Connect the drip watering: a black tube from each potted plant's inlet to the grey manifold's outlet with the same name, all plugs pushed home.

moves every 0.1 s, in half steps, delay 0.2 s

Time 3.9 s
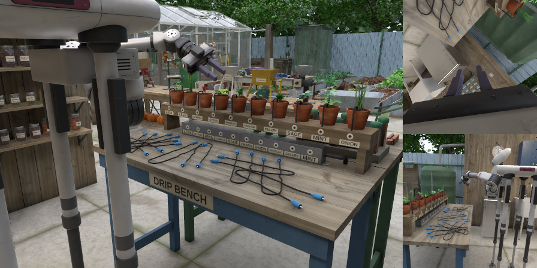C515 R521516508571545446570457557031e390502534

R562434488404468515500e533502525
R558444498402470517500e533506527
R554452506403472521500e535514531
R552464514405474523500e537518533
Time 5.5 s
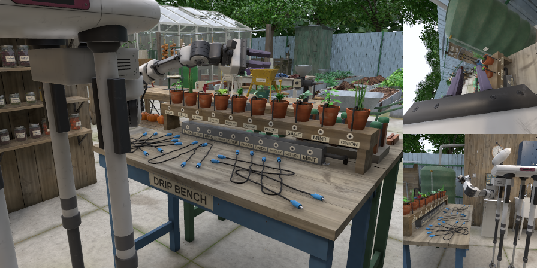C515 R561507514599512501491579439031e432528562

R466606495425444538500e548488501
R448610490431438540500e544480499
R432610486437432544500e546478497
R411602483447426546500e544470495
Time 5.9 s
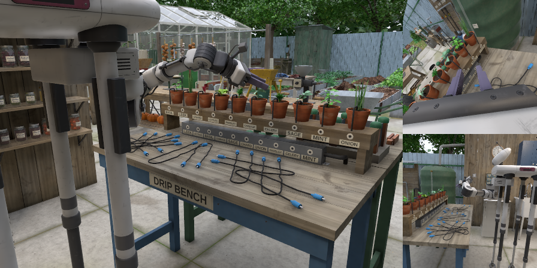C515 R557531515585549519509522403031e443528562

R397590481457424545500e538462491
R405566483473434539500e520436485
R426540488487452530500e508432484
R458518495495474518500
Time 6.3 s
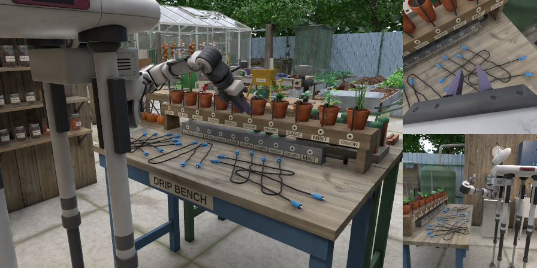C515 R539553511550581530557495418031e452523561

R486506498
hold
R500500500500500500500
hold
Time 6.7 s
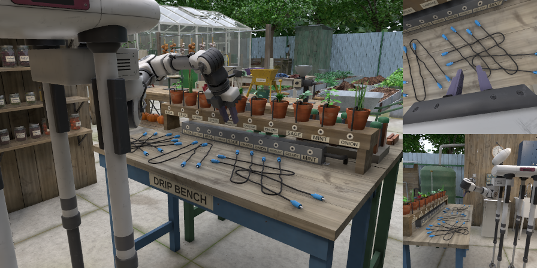C515 R528558510531589534574500433031e453514559

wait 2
R490500514
R479500531
R460500559
R444500584e378542504
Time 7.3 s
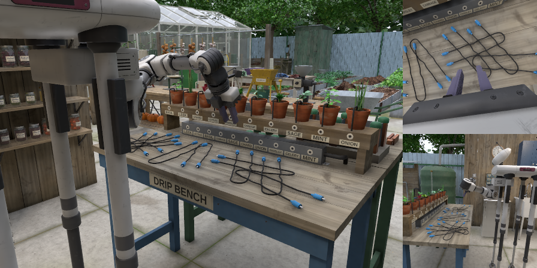C515 R528558511531589534574500433031e451515559

R431502602e354554492
R423500606e349562479
R413500601e355560460
R403500593500498502500
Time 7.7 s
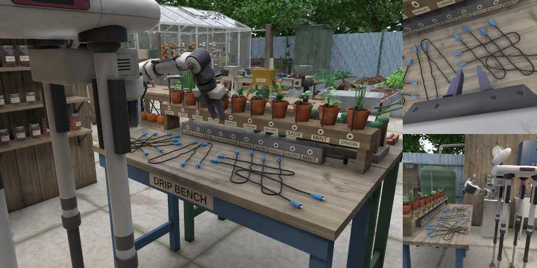C515 R517559527531589533574500433031e427524560

R390500581
R384500570
R388500557e391556415
R399500549e416544420
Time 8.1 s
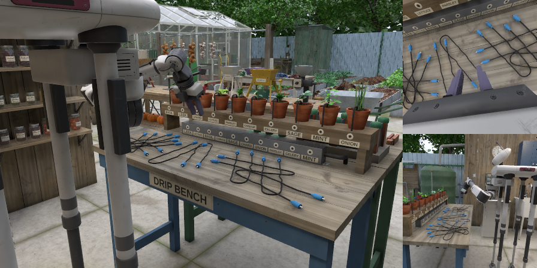C515 R496559548531589533574499433031e397538549

R427500536e444532442
R455502523
R480500513
R494500504
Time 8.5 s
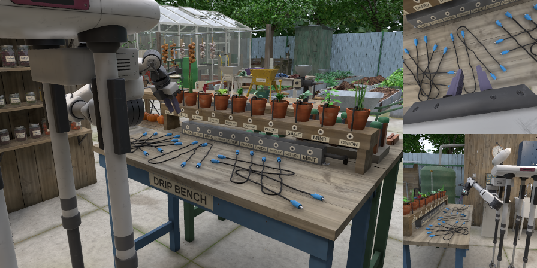C515 R476558558531589533574499433031e378549533

hold
hold
hold
R512508500500498500500
R528518501500494500500
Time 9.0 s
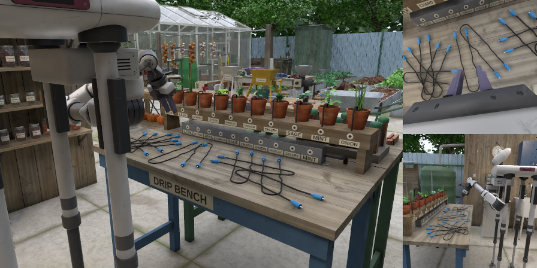C515 R473559560531589534574500433031e376550531

R552534500500490500500
R574546500502484500500
R594552499502480498500
R606552499502478498500
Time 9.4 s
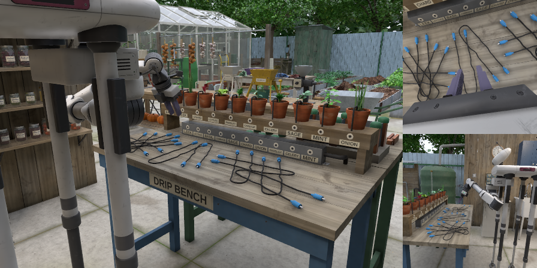C515 R479563560529589535577500436031e381550536

R614544499502476498500
R618534498502474498500e634468572
R620522496502474498500e636438560
R622512496504474498500e643444548
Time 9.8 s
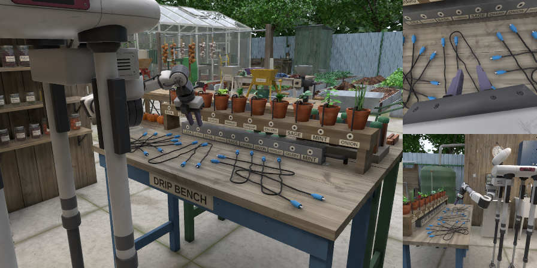C515 R501573560523589540586500450031e402547552

R622508498504474498500
R620512498502476498500e643456516
R614528497502476498500e630462504
R604544497502478498500e624496494
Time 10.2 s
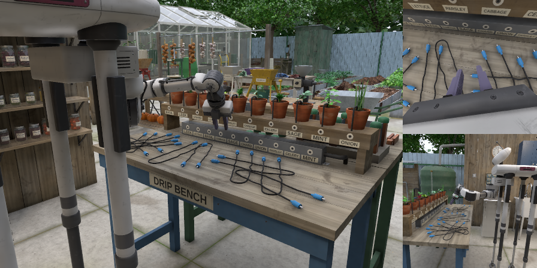C515 R527577559515587546595500468031e433538562

R588560499500482498500e600524491
R568566500500486498500
R546552501500490500500
R528534499500494500500
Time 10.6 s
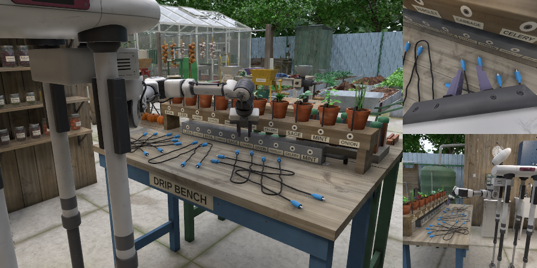C515 R547585558509587549598500482031e459535562

R512518500
hold
hold
hold
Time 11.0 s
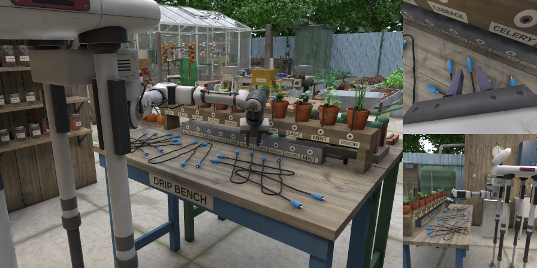C515 R556595558505587550599500489031e468540560

hold
R500514508
R498530514500502500500
R499544520e490514502
R499548522500502500500
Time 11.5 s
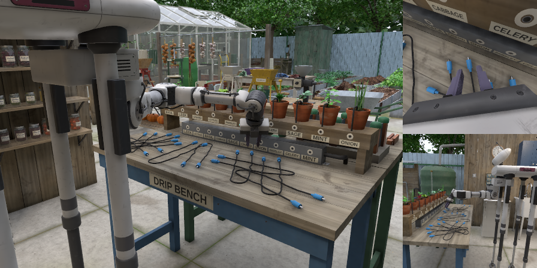C515 R556596559506587550599500489031e467541560

R501540518500502500500
R500526510
R500512504
R500504502
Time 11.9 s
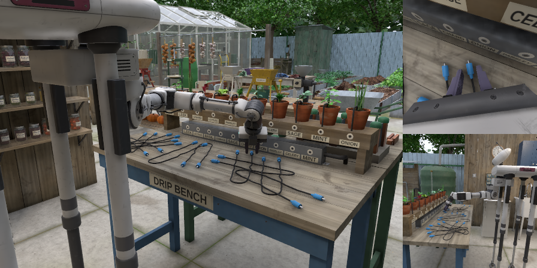C515 R556605563506587549599500487031e466545560

hold
R500500500500500500469
hold
hold
hold
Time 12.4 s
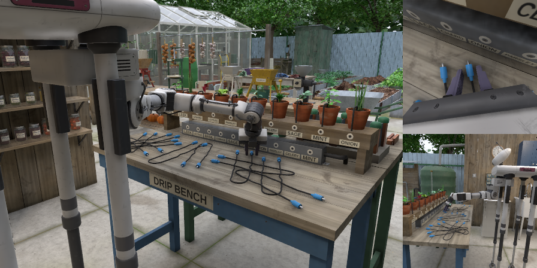C515 R556607563506587549599500487031e466546560

hold
hold
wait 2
R500490500
R500478498500502500500
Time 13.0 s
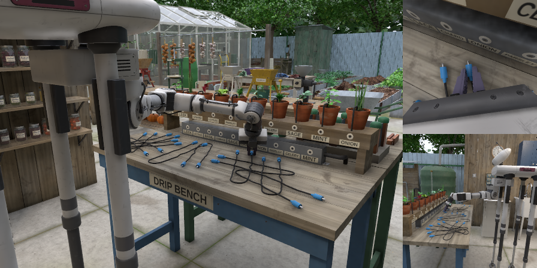C515 R556607563506587549599500487013e466546560

R504458488500506500500
R509442474500510500500
R525438453500522500500e516464498
R542448435500534500500e526464493
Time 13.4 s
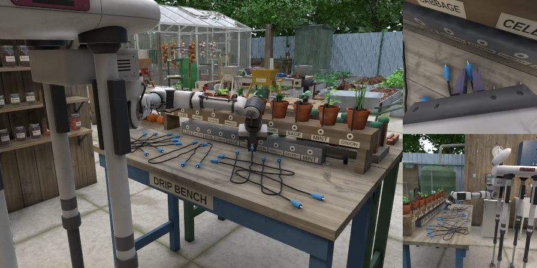C515 R556602562507587549599500485013e466544560

R566466422500544500500e540474489
R584486419500552500500e555494482
R586502427500550500500e551506482
R578512444500544500500e546506483
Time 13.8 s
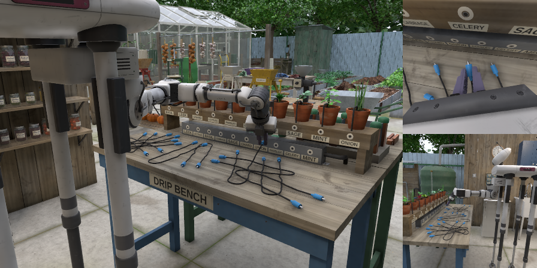C515 R567591547521587545591500458013e471537559

R563522472500530500500
R548522501500516498500
R530520513
R516514516
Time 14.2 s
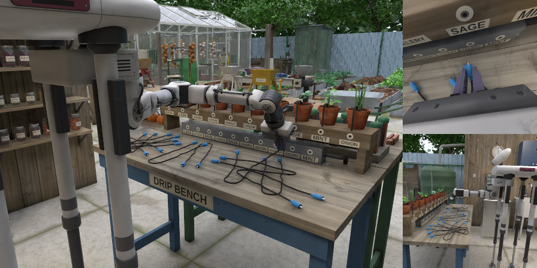C515 R583594538532587538576501435013e482538555

R506508510500500500500
hold
R500500500
hold
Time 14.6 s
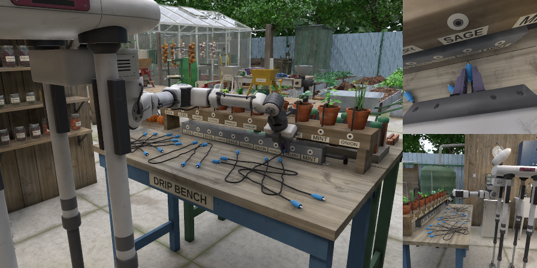C515 R586597540533587537575500434013e483541554

hold
R508502506
R516502512498500500500
R520504515
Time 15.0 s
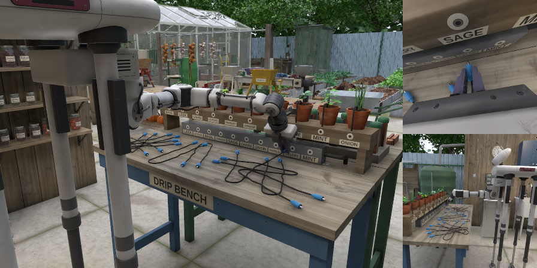C515 R586597540533587537575500434013e483541554

R519502517
R515500518e510492496
R512500516e510490496
R512500512e508500496
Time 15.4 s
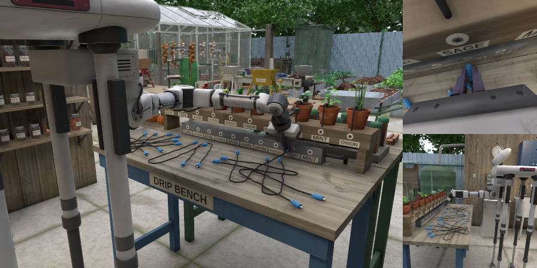C515 R590597543533587537575499434013e485542553

R510500514500500500500
R508500512
hold
hold
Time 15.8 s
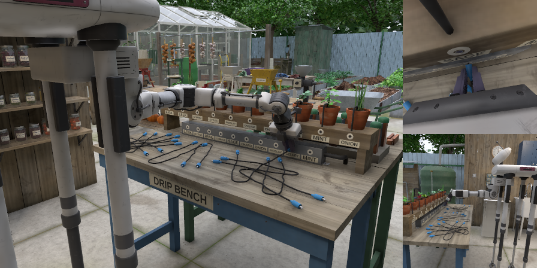C515 R591597545532588536575500433013e487541552

R510500514
R515502518
R517502522
R515502518
R515502520
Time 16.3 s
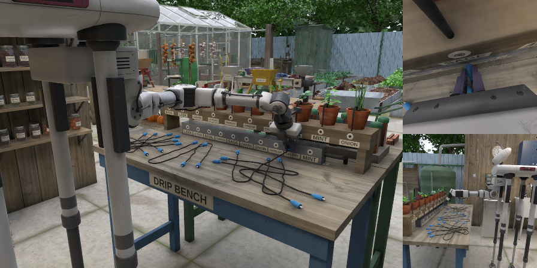C515 R592597546532588536575500433013e487541552

hold
hold
R513502518
R506500508
R500500500
